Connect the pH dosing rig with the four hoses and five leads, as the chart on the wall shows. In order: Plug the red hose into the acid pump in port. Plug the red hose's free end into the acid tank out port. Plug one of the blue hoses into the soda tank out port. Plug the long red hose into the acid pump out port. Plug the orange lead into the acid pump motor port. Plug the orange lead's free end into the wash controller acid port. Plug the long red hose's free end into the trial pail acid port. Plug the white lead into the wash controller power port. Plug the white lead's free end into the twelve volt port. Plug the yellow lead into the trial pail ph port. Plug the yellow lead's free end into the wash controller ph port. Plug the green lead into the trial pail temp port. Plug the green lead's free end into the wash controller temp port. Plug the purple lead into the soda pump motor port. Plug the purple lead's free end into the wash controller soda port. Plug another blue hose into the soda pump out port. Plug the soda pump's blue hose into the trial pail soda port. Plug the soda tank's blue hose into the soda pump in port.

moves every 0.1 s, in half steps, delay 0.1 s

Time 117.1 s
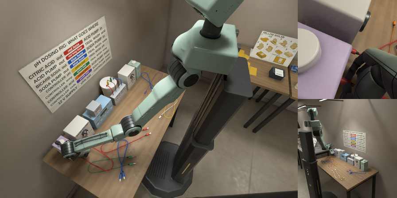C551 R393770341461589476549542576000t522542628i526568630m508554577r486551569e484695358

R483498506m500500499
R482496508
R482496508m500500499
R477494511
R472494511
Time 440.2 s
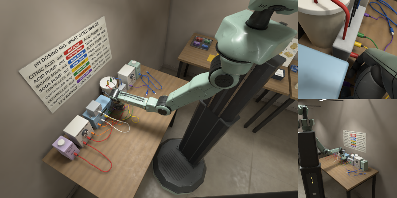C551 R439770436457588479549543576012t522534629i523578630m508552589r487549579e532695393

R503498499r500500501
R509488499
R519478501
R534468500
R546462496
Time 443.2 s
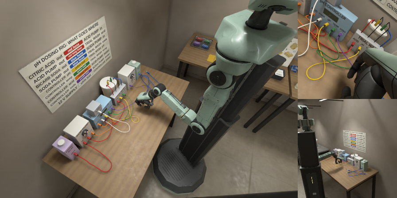C551 R500759436504600494412506547011t522534629i523578630m508552589r487548580e588711370

B480500475
B472501465
R507498505 B465501456
R505498504 B460502450
R502500501 B456502444
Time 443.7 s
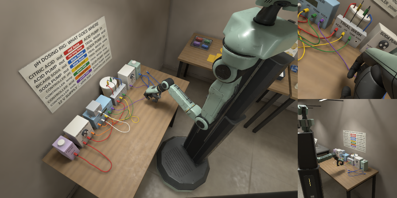C551 R519759455503600494418507557011t522534629i523578630m508552589r487548580e596711378

B453503441
B451503439
B450503440
B451503442
B454503444
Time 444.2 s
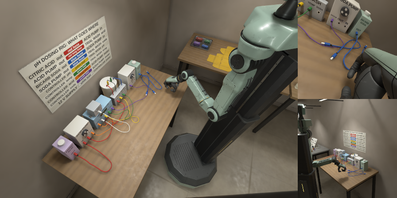C551 R566759487501600493435507576011t522534629i523578630m508552589r487548580e622711393

B459502450
B465502457
B471501464
B478501474
B487501484
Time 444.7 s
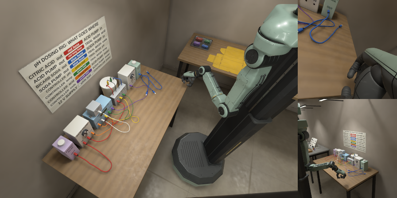C551 R596759500500600493447506585011t522534629i523578630m508552589r487548580e637711398

R494500498 B495501492
B505500493
B517500485
B529500473
R497502501 B539499462
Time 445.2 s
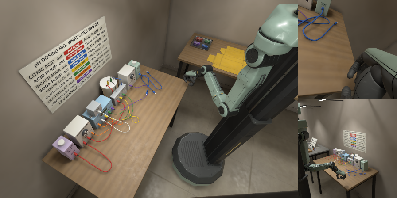C551 R597759502500600493452506588011t522534629i523578630m508552589r487548580e634711399

B547498454
B552498450
B555498449
B555497449
B552498451
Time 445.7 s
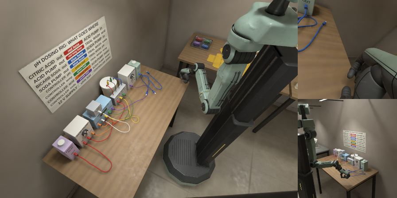C551 R588759512499600493467506594011t522534629i523578630m508552589r487548580e610711403

B547498457
B539498464
B530499472
B518499485
R503498499 B507499494
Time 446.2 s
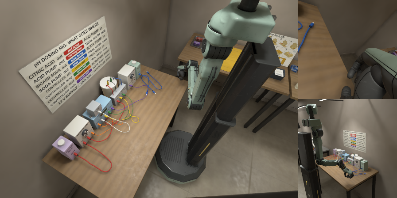C551 R581759522498600493481507598011t522534629i523578630m508552589r487548580e587711411

hold
hold
hold
hold
hold
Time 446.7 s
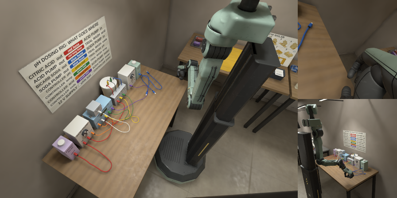C551 R582759522498600493481506598011t522534629i523578630m508552589r487548580e585711412

hold
hold
R489498494500490500500 B500500500
R473496488499478502500
R456494479499464502500
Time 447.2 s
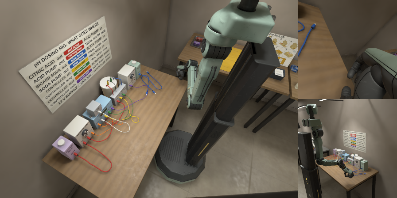C551 R579759520498600493473506596011t522534629i523578630m508552589r487548580e585711412

R443494475497452503500
R427492466496440505500
R412488461494428504500
R405490458492422504500
R400494460492418504500
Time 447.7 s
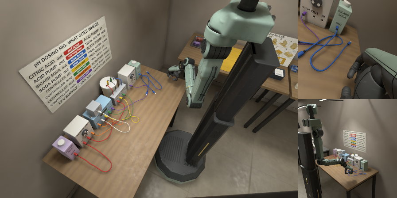C551 R558756510502599489423509564011t522534629i523578630m508552589r487548580e586711417

R398504470489418502500
R399516479487418500500
R404524490486422497500
R410530496487428495500
R415532500488434493500
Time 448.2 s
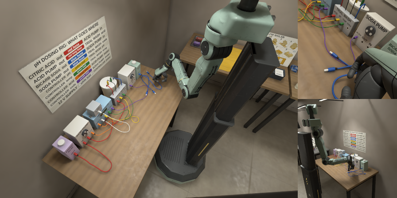C551 R534760505514598484401514500011t522534629i523578630m508552589r487548580e581710435

R419534500490438492500
R439534498494454493500
R462534499497470497500
R484524498500486500500
R494508500
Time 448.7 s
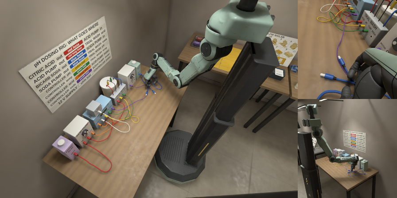C551 R518770505528595487412519456011t522534629i523578630m508552589r487548580e567702455

R500500500499500502500
hold
hold
R503502491499496502500
R511504476495490502500
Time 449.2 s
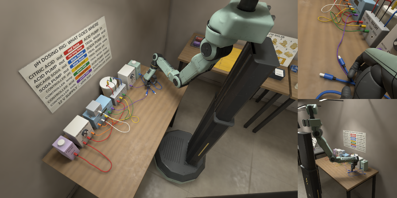C551 R518770505527595487413518455011t522534629i523578630m508552589r487548580e567702455

R518506462490484503500
R521508455490478503500
R516512463493482502500
R508516479496492500500
R503522493496498500500
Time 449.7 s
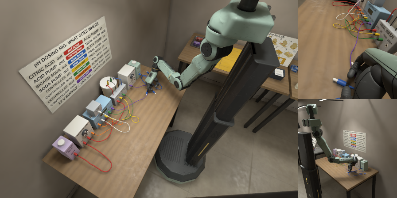C551 R523773495527595484420513441011t522534629i523578630m508552589r487548580e568704451

R500528500
R500530500
R500530500
R500520500
hold
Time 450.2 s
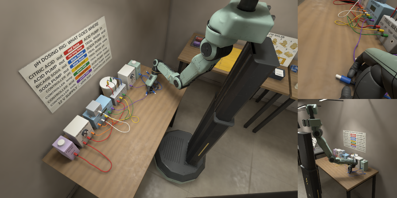C551 R523780495527595483420512441011t522535629i523578630m508552589r487548580e568703453

R500502500
hold
hold
Rt500504500i500496501
hold
R502504501t500504500i500495500
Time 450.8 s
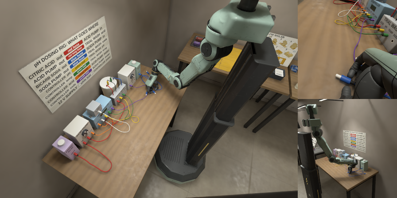C551 R523781494526595483420512441009t522536629i524576630m508552589r487548580e568703453

Ri501495500
Rt500502500i500495500
Ri500496501
R500502500t501499500i500501501
Rt501503498i501496499r500500499
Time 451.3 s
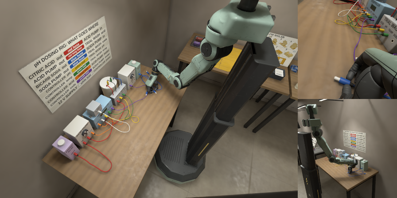C551 R523781495526595483420512441003t522539629i524570631m508552589r487548580e568703453

Rt501509496i501491496m500500497r500500496
R500498500t501512494i502488494m500500496
R500482496501506498500t501511495i502490495r500500496
R497466490503518499500t501509497i501492497m500500496r500500497
R496454482503534499500t501505498i501495498m500500496r500500497
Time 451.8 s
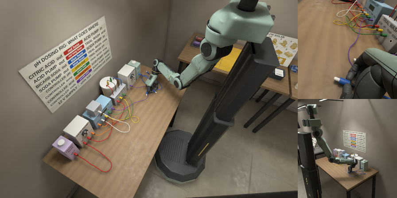C551 R522777494526595482417513446000t522541628i525568630m508552584r487549575e569705450

R493446472501548496500t501506498i501494498m500500496r500500497
R490444469502560494500t501507497i501493497m500500496r500501497
R488446470503568493500t501508496i501492496m500500496r500501497
R485456477501570492500t501509496m500500496r500501497
R481464487499572491500m500501497r500501497
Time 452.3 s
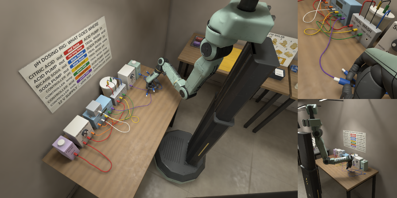C551 R520764487519595474402518493001t522540628i524568631m508552578r487550570e577709435

R479472492498572493500
R480478497496568492500m500501499r500502499
R481480499495566492500
R478482501495566492500
R479484499495566492500
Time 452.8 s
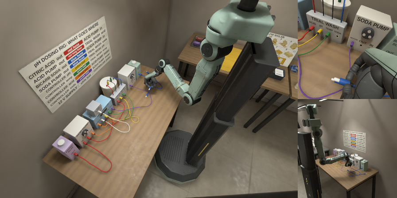C551 R514757485505592462420527554001t522540628i524568631m508554576r487552568e583711423

R480486503494566493500
R479490505493564495500
R479496509491564495500
R476508519489568494500
R473518526489570496500
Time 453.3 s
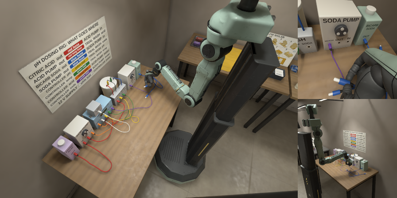C551 R507754486485590459469536588001t521540628i524568631m508554576r487552568e584711420

R474524531488570498500
R474528535487570500500
R472532536487568500500
R470536536489566502500
R469538531491552501500
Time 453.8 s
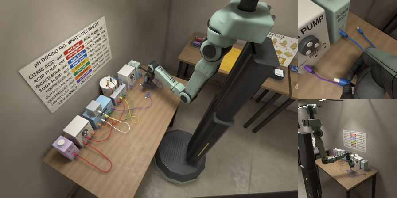C551 R498762496461585466529547583001t521540628i524568631m508554576r487552568e577710427

R475538523496532500500
R485528511499516502500
R495512502
R500500500500500500500t502507497i501493496r500500499
Rt502505499i501496498
